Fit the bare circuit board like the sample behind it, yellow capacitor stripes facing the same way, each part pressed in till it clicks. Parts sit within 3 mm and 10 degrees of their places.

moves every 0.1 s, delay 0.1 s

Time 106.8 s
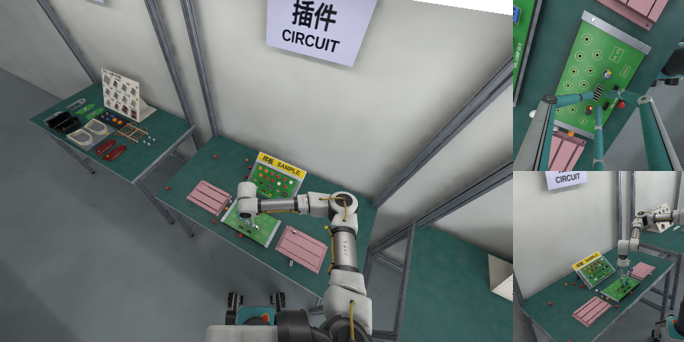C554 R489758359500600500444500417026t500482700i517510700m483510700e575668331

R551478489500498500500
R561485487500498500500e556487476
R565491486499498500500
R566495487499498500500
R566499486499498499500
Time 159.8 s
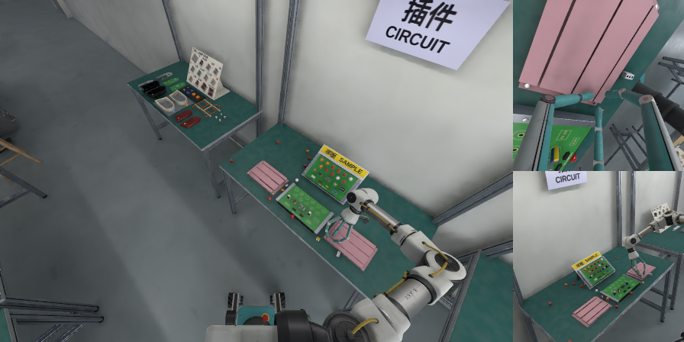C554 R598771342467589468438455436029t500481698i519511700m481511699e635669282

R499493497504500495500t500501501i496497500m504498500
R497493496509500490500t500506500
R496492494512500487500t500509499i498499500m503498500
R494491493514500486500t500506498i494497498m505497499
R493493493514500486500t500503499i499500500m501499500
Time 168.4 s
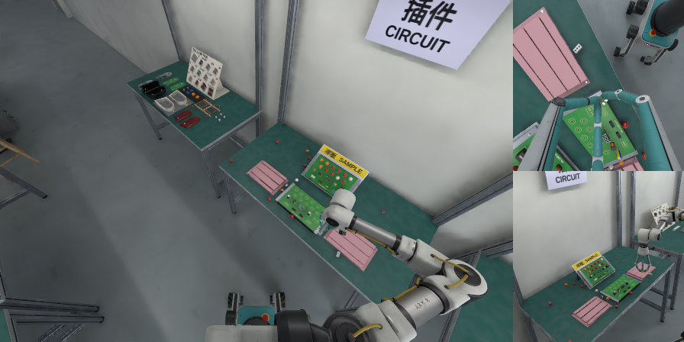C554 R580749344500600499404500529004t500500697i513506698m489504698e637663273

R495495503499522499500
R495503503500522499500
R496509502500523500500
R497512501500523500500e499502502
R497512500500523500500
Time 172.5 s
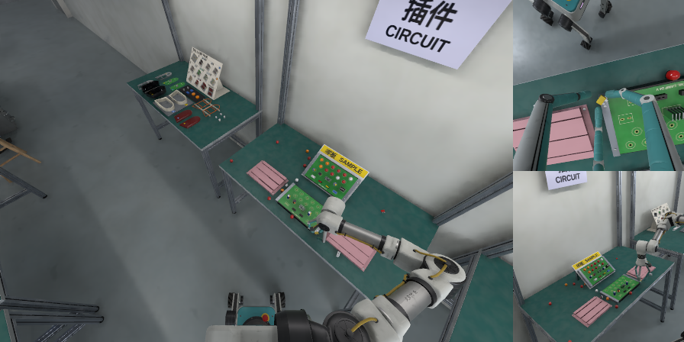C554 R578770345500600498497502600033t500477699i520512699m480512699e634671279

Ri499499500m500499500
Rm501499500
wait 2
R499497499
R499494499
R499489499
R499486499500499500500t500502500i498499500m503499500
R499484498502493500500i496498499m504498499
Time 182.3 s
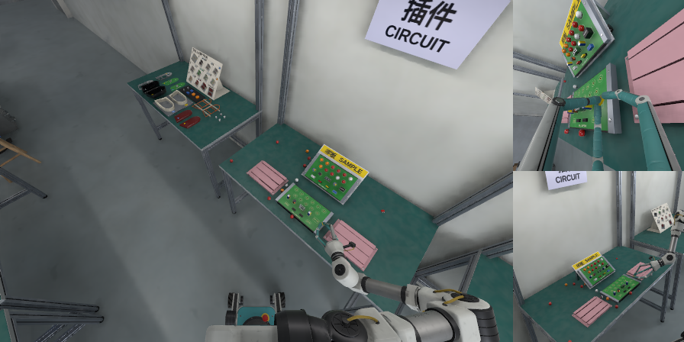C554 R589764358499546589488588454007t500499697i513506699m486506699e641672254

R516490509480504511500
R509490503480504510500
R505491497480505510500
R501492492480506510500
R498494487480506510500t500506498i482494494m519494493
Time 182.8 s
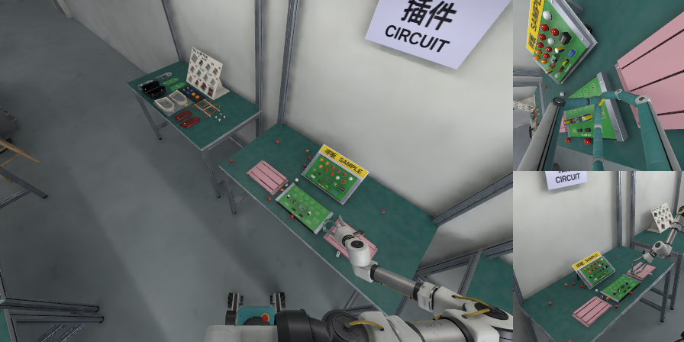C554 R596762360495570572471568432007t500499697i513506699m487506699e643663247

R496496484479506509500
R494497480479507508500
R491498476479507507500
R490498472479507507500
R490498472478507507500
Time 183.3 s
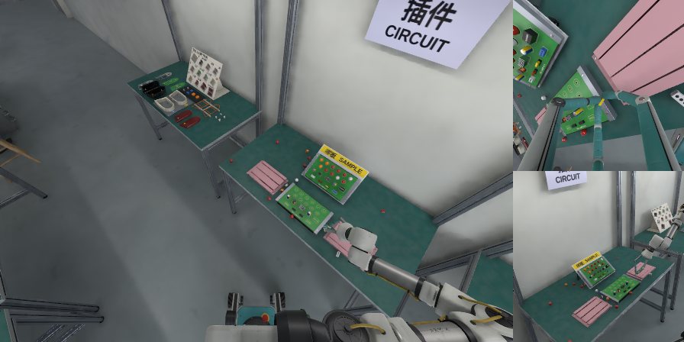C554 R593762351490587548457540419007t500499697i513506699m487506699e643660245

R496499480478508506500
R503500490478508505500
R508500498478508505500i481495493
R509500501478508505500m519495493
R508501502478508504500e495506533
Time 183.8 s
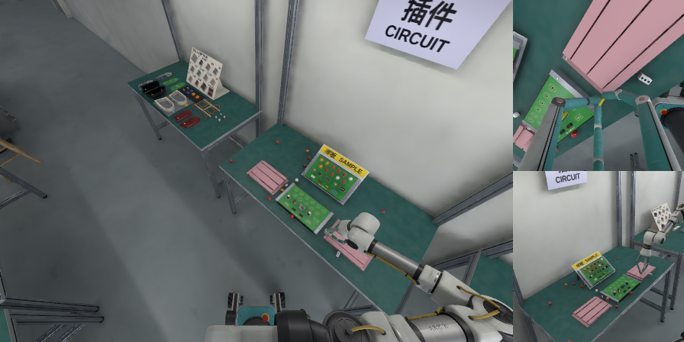C554 R594763343485597520444508417007t500499697i513506699m487506699e643660250

R508502502478508503500t500505498i481494493e493505537
R508504502478508503500
R507506502479508502500
R505508501481508501500
R502509501485506501500
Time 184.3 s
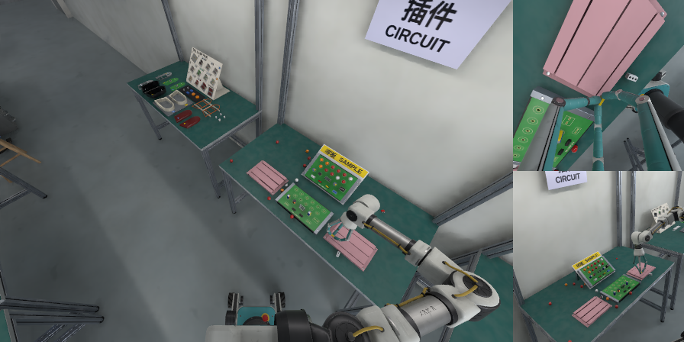C554 R598765342481598490435479427007t500499697i513506699m487506699e640663266

R501506500490504500500m520495493
hold
hold
hold
hold
hold
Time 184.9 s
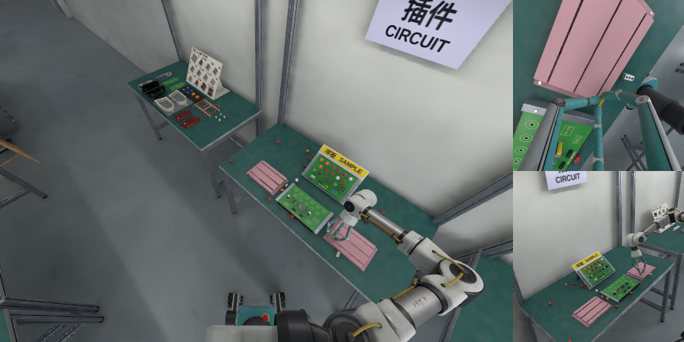C554 R598767342480596479432471433007t500499697i513506699m487507699e637665273

Rt500504498
hold
hold
R499502499500500501500
R499506499499500501500t500504499
R499508499499501501500
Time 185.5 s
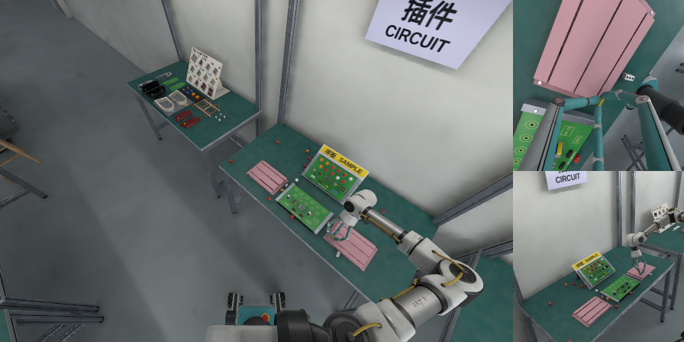C554 R598768342479596479432471433007t500499697i513506699m487506699e637665274

R499508499499501501500m520495492
R500506499
R500504499
R499503499
R499503499
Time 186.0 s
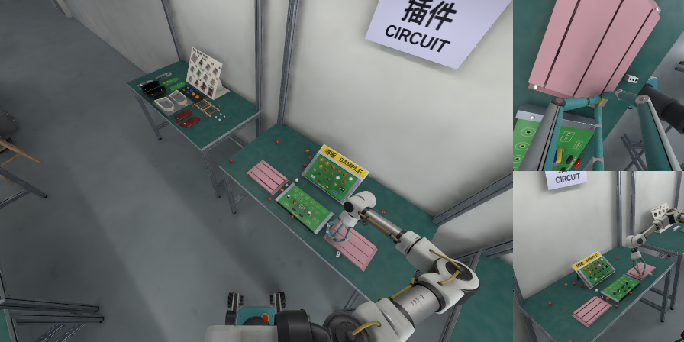C554 R598771342478595478432469434007t500499697i513506699m487506698e636667275

hold
Ri480495493
hold
hold
R499500499i481495493
R499501499
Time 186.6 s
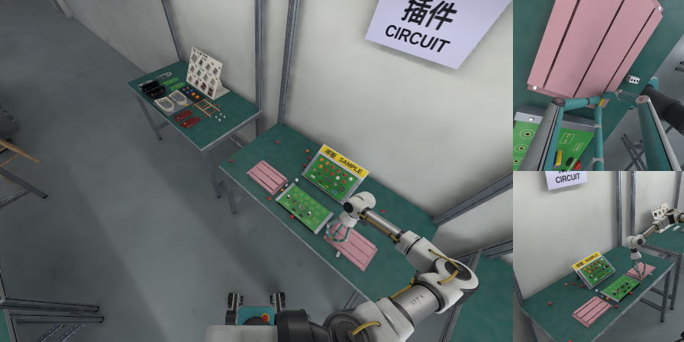C554 R598772342478595478432469434007t500499697i513506699m487506698e636667275

hold
hold
Rt500503499i485496495m515496495
Rt500501500i495499499m505499499
Rt500499500i501500500m499500500
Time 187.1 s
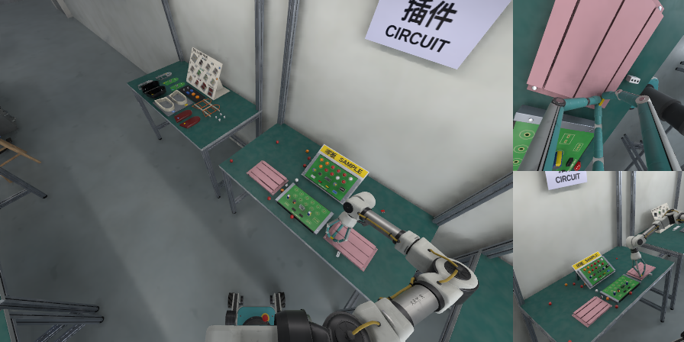C554 R598773342478595478432469434007t500499697i513506699m487507698e636667275

Rt500498500i501501500m499501500
Rt500497500i501501500m499501500
Ri502501500m499501500
Rt500490501i505503500m496503500
Rt500478502i509506500m492505500
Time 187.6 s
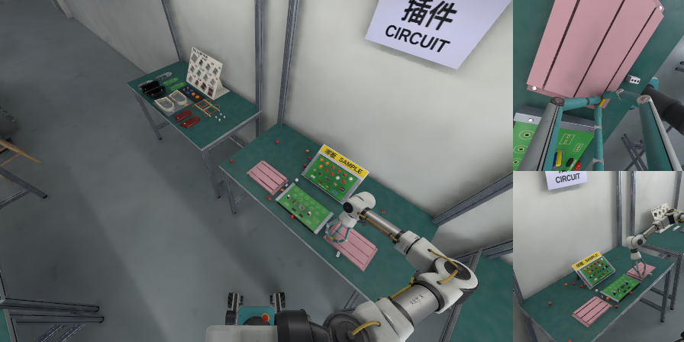C554 R598773342478595478432469434011t500498697i515508699m484508699e636667275

Rt500475503m494504500
Rt500474504i502502501m498502501
Rt500477504i498499500m502500500
Rt500478504i496498500m503499500
Rt500479505i496498500m503498500
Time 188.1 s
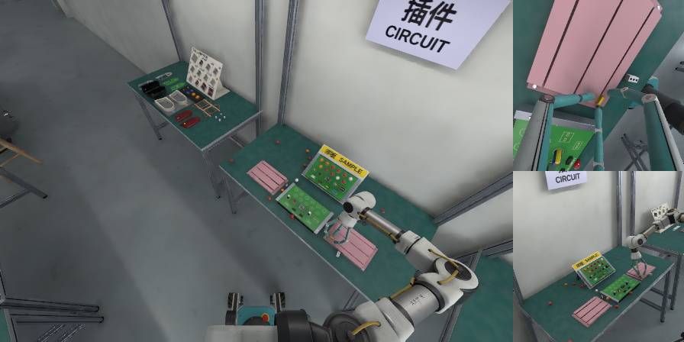C554 R598772342478595479432469434032t500483696i522512700m478512700e637667276

Rt500480505m502499500
Rt500479506
Rt500479506
hold
R501505499
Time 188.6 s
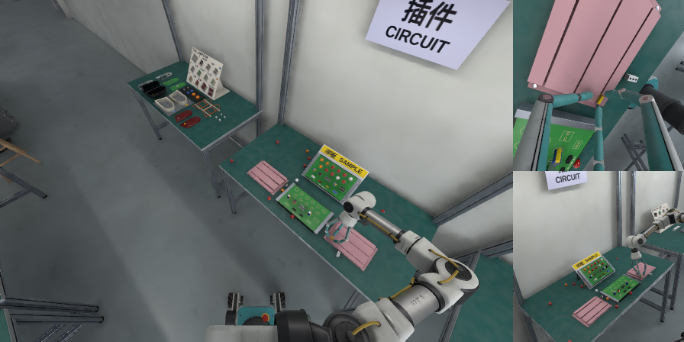C554 R599771343478595479432469434029t500481698i519510700m481511699e637667276

R501504499t500480505
R501501499
R501497499
R501494499
R500492499500500499500t500495502i497499500m502499500
R498491498504500496500t500506499i496498500m504498500
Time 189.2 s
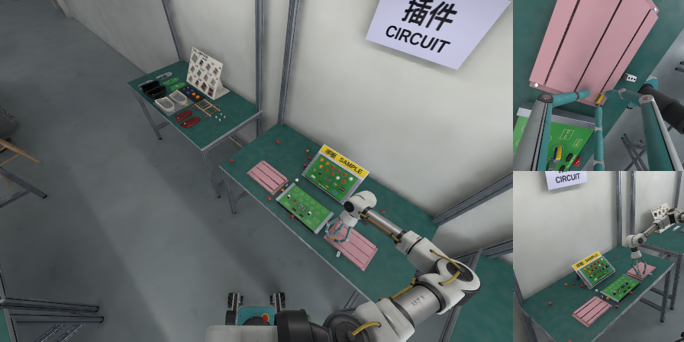C554 R599770342478595479432469434034t500472701i519510700m481511699e638666275

R496491496508499492500t500511498i496498500m504498500
R494491493511499489500t500511498m503498500
R492493493512499488500t500503499m501499500
R492496493512499488500t500506498i493496498m506496498
R492498494512499489500t500503500i500499500m500499500
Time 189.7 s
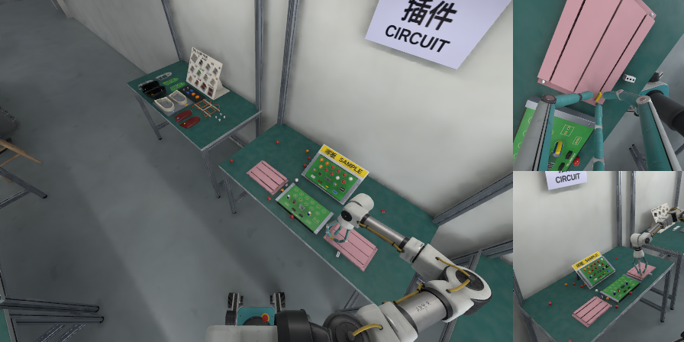C554 R598767341490599489430485431022t500481700i514508699m486509699e639665269

R494499495t500504499i495497498m504497498
R496499497504500496500t500500501i504502501m497502501
hold
hold
hold
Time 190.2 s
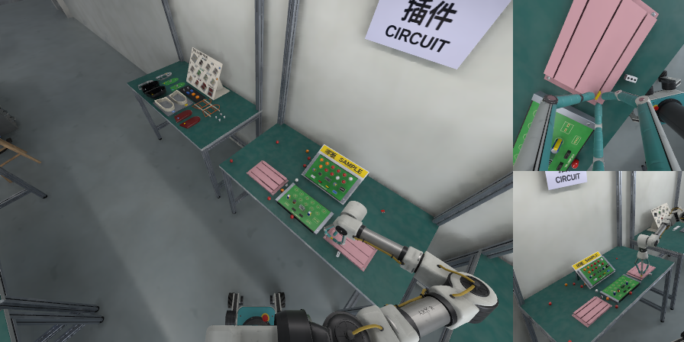C554 R596767340500600500429500429018t500484699i513507699m487508699e640665265

hold
hold
R500503499
R500507499
R500511499
R499511499
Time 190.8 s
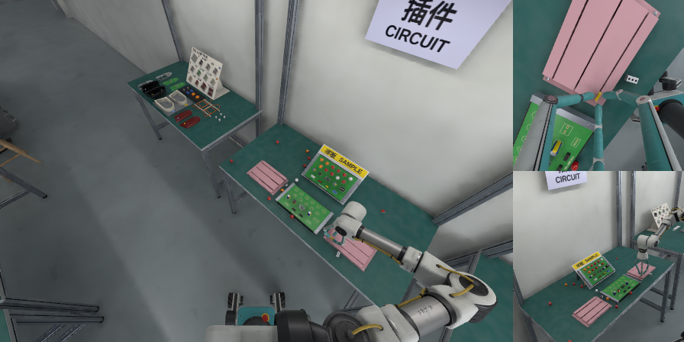C554 R597769340500600500429500429020t500484700i514508699m486508699e640665265

R499507498
hold
hold
hold
Rt500505500i496498500m504498500
hold
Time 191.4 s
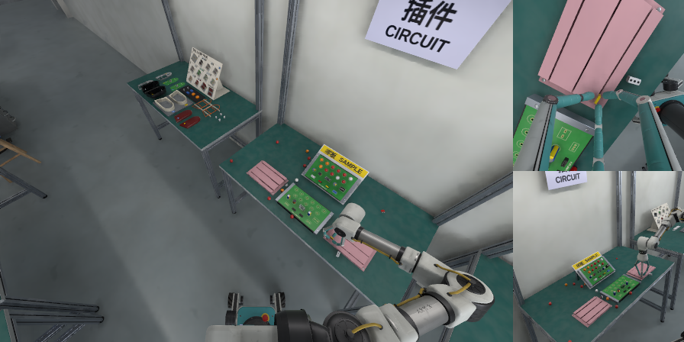C554 R597772340500600500429500429020t500484700i514508699m486508699e640666266

Rt500505500i496498500
Rt500505500i496498500m504498500
Rt500505500i496498500m504498500
Rt500501500i500499500
Rt500506497i494496497m505496497
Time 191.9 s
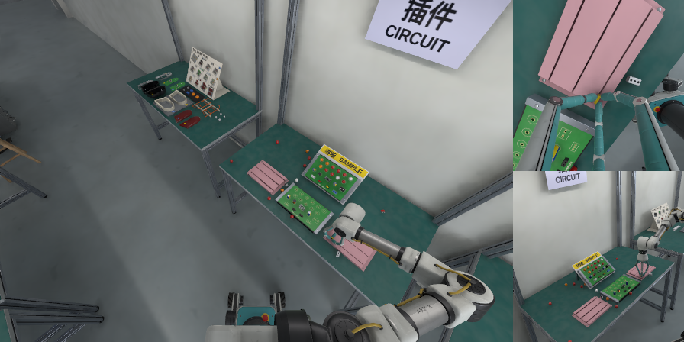C554 R597772340500600500429500429008t500490700i509506700m491506700e640666266

Rt500515493i482489491m515489492
Rt500524489i472483485m525484486
Rt500525489i475482486m524483487
R499499499i478482487m524483487
Ri479481488m523482487
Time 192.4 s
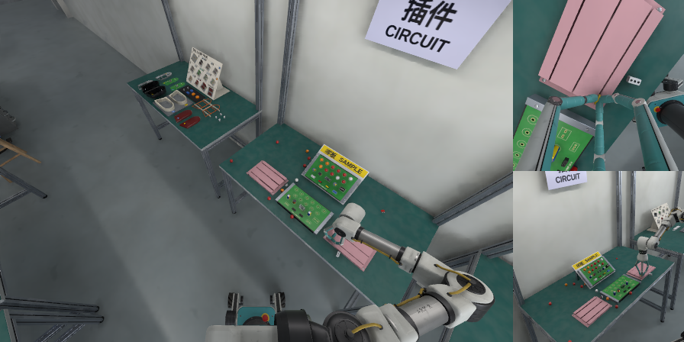C554 R597772340500600500429500429001t500493698i503505697m495505697e640666266

Rt500523490
hold
hold
R499489499i480480487m522481487
R497480501
R488470509e499493506
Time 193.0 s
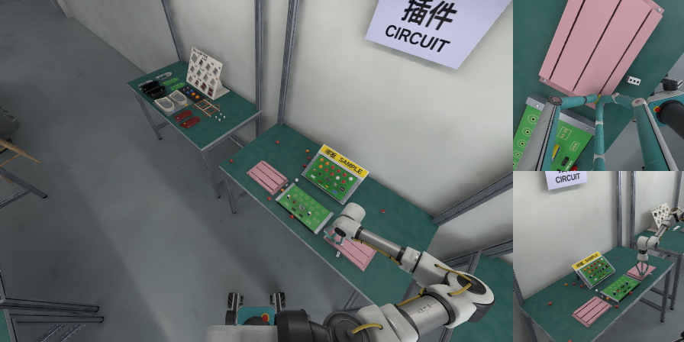C554 R597770340500600500429500429001t500492698i504505697m496505697e640666265

R477467517i480479488e495494519
R464470529m521480488
R457476535
R452483538
R451488539i482479488
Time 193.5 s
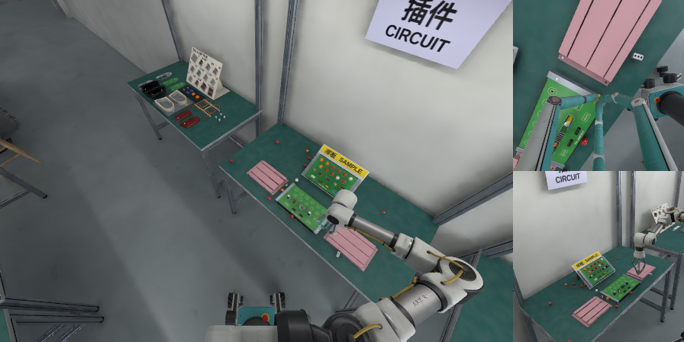C554 R584758351500600500429500429000t500491699i504504698m495504698e636664275

R451493539
R454497538
R459502533t500525489m519481488
R466506527e475505532
R476511518
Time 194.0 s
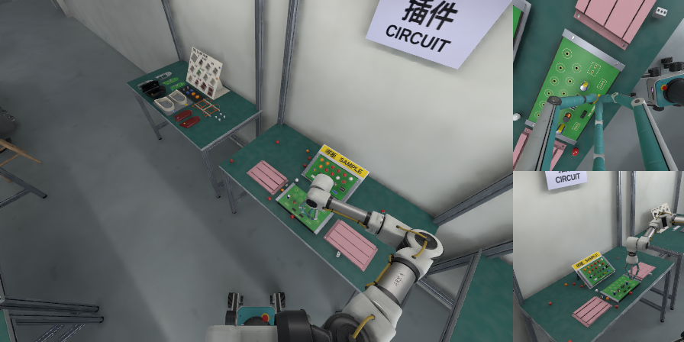C554 R565757367500600499429500429000t500491699i504503698m496503697e624667297

R486514511i483479488
R494511504
hold
hold
Ri484479489m518481489
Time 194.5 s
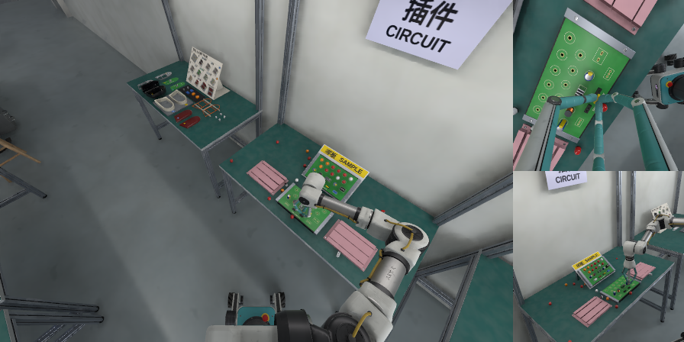C554 R561761371500600500429500429000t500491699i504503697m496503697e619670303

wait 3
R499504498t500526489i485478489m517481489
R499510497
R499513497
R499512498
R499508499501500501500
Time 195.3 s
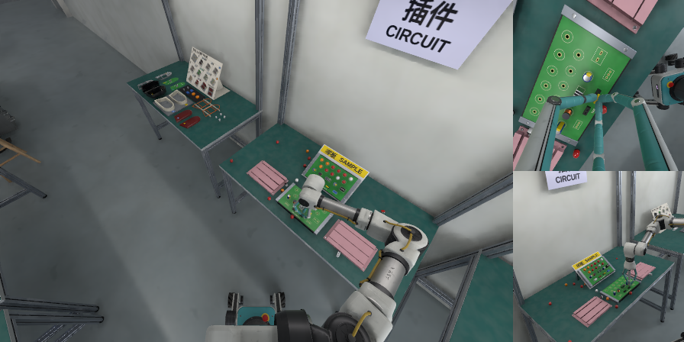C554 R560765371500600500429500429000t500491699i504503698m496503697e619671303

R500505499i486478490m516480490
R500503499
R499503499
R499504499
R499505499i487478490m515480490
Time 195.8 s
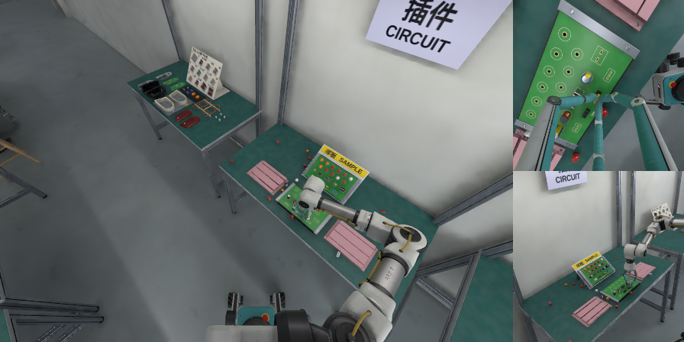C554 R561767371499600501429500429000t500490699i504503698m496503698e619672302

R499505499
R499506499
hold
hold
hold
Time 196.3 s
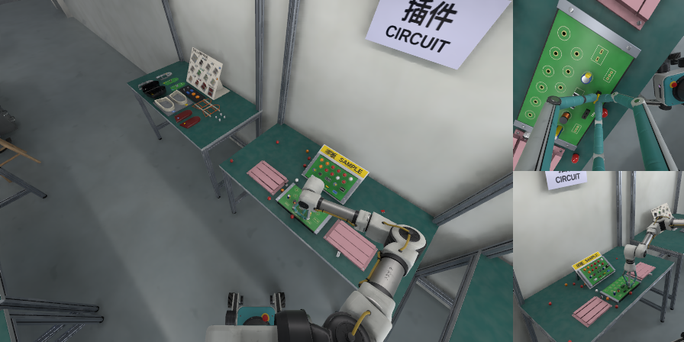C554 R561768371499600501429500429000t500490699i504503698m496503697e619673303

Ri488478491m514479490
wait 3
R500506499
R500508499
R500509499
R499508499
hold
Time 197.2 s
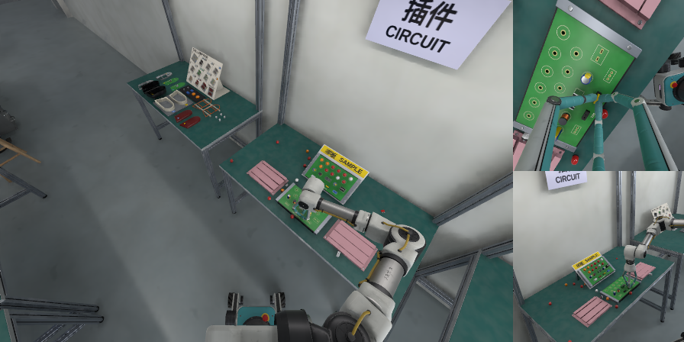C554 R561769372499600501429500429000t500491699i504503698m496503697e619673303

Rt500525490i475485486m525486487
hold
hold
hold
R499503498
R499501498
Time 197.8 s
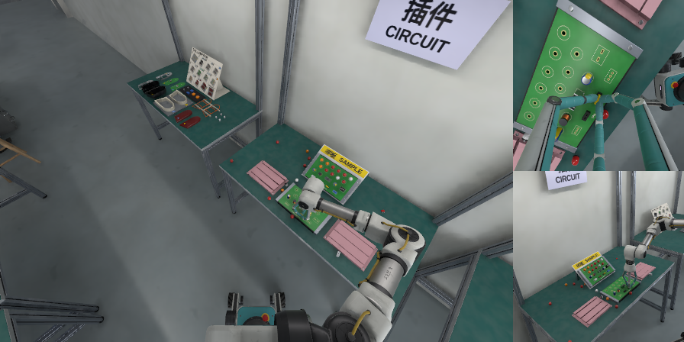C554 R561769372499600501429500429000t500492698i504504697m496504697e619674303

R499500498
R498499498t500518493i481487490m518488490
R498499498t500506498i493496497m506496497
R498499498t500499500i501500500m500501500
Rt500499500i501501500m499500500
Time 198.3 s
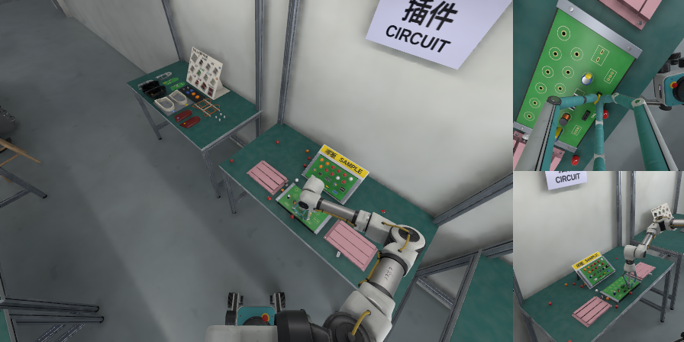C554 R561769371499600501429500429002t500491698i504505698m495505698e619673303

Rt500499500i502501500m499501500
Rt500499500m498501500
Rt500497500i502501500m498501500
hold
hold
Ri504501500m497501500
